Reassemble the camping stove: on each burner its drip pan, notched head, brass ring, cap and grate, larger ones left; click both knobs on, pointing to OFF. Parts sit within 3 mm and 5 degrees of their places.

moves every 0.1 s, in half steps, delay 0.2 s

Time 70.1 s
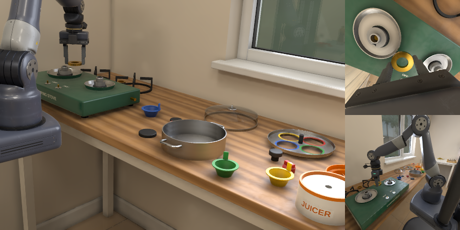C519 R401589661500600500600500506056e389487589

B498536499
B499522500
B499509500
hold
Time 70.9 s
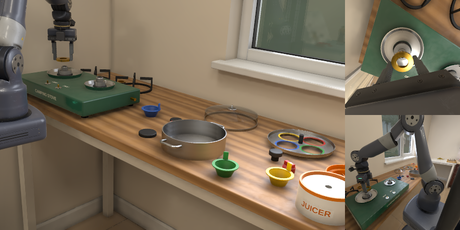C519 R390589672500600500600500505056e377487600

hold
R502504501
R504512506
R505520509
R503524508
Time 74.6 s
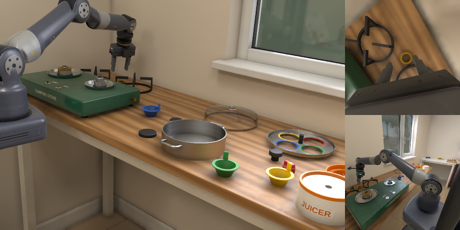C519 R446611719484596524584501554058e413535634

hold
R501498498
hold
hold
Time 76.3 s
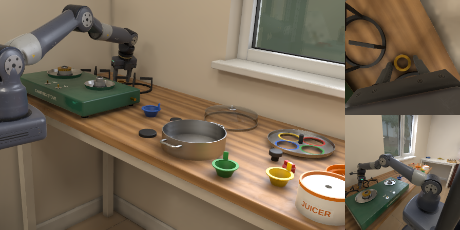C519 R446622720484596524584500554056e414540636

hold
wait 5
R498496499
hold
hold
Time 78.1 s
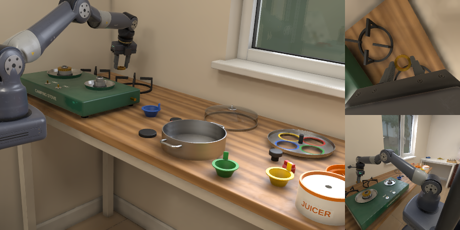C519 R446602718484596525584500554044e412530632

R490442415500514500500
R486470399499518502500
R484492389499518502500
R485504387500518500500
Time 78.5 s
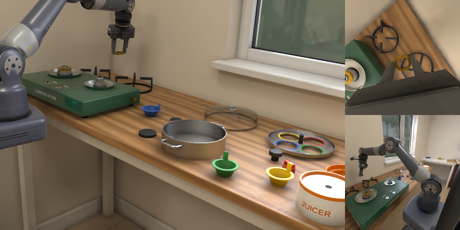C519 R444584705487596526588499547044e407510620

R485508387498520499500
R484508389497520501500
R484508389497518501500
R484508389500518500500
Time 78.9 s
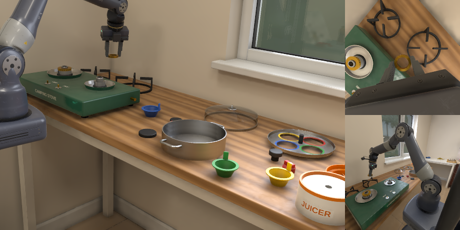C519 R441584678491596528595500531044e398491598

R486508390500520500500
R486508390497520501500
R486508399497518501500
R488508410500516500500
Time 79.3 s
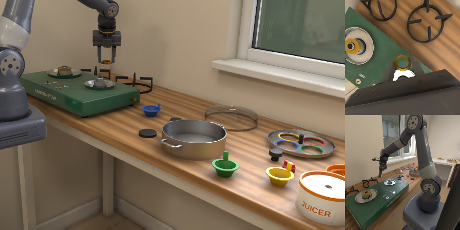C519 R437586654495595529599500516044e390483583

R491504433500510500500
R495502461498506499500
R499502482
hold
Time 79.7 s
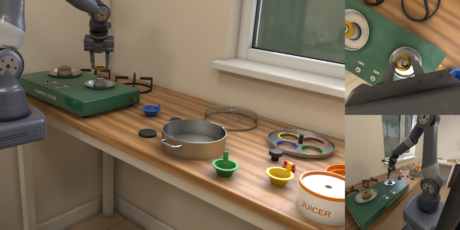C519 R435588638498595530600500507044e385481575

hold
R500498500
hold
hold
R500500500
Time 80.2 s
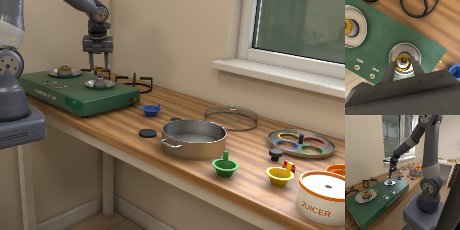C519 R435588636499596529600500506044e385480574

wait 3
R501506498
R501514498
R501522498
R503526497
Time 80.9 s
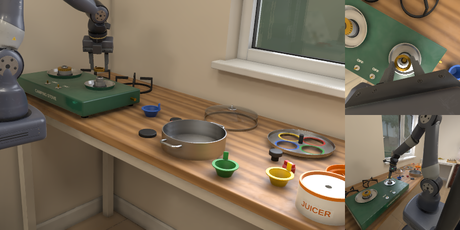C519 R435589636499596529600500506044e385480575

R503524497
R501520498
R498518499
R498516499
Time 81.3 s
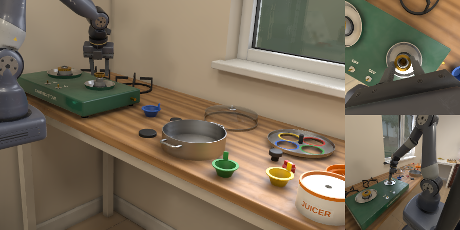C519 R436594635499596529600500506044e388481577

R498514499
R501510498
R501504498
hold
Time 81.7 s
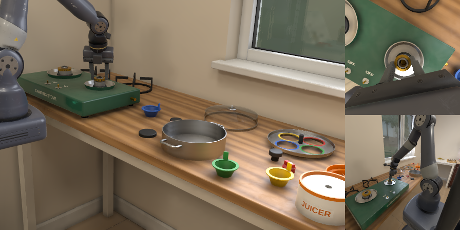C519 R435598636498596529600500506044e390482579

hold
R500500500500500500514
hold
hold
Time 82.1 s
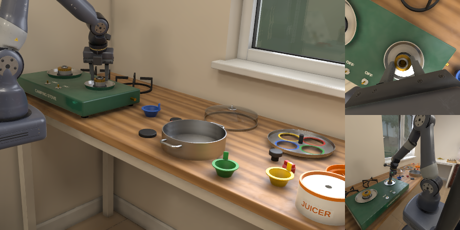C519 R435599636499596529600500506049e391482579

hold
R501492498
R501478498
R509460493500502500500
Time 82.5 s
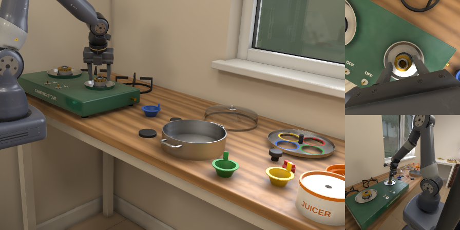C519 R435598636498596529600500506058e390482579

R527446483497502501503
R548452468494504500500
R570472458492508499500
R584494451491508501500
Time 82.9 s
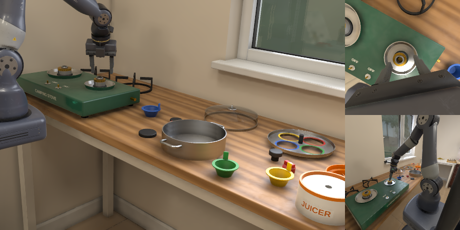C519 R441588632499596527600500504061e388481575

R586510450491508501500
R586518450489508500500
R584522451489510500500
R586526451489510500500
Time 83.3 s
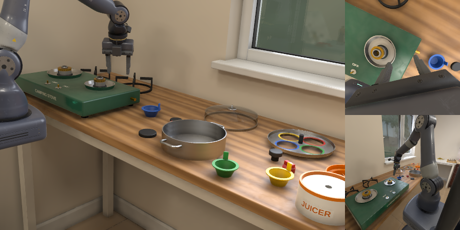C519 R460589621500598520600500498061e398484577

R584526451491508501500
R584528451491508501500
R582528450490508498500
R581530452490508498500
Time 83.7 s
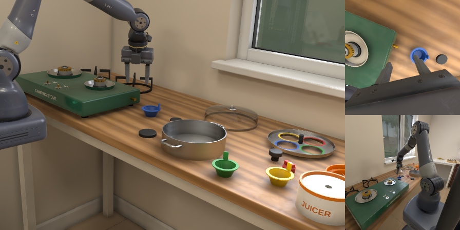C519 R479595610500599513600501491061e412490578

R583530452491508501500
R581532452491508501500
R581534452491508501500
R572536457491508501500
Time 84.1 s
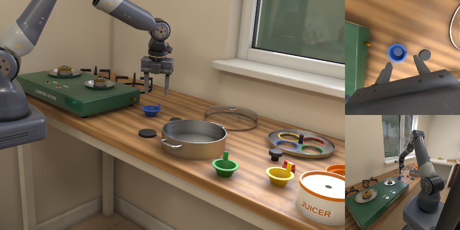C519 R495601601500600507599501485061e423497578

R564538462491508501500
R546536474
R521530487
R504518495
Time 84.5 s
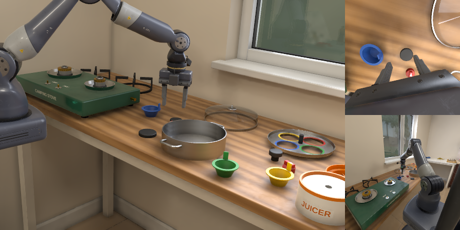C519 R511611592499600501598501480061e439511576

R498506499
hold
hold
hold
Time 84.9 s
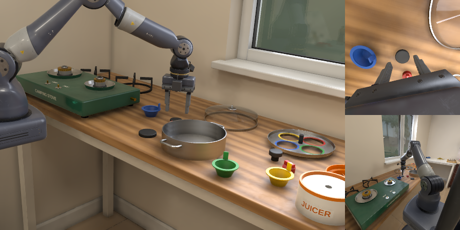C519 R512614591500600501598501480061e440513576

hold
hold
R496498500
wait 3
R501508498
